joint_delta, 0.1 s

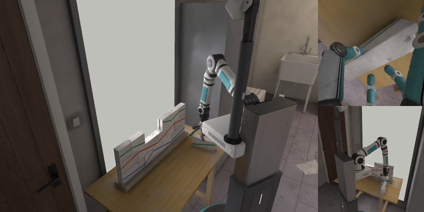R joints 5 56 114 -14 15 67, 456 -47 103, -9 -6 -99, 54 -84 0, 60, tips 0 -38 146, 113 -36 129, 23 31 147, -22 31 147, -112 -36 130. Torso joints 836. Base. Camera -742 904 1141, 81 -37 -45, -43 -90 -3

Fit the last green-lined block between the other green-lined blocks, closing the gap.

R500533482483483517492t500503500i500500499m499498500r501499500l500500500 B500500500
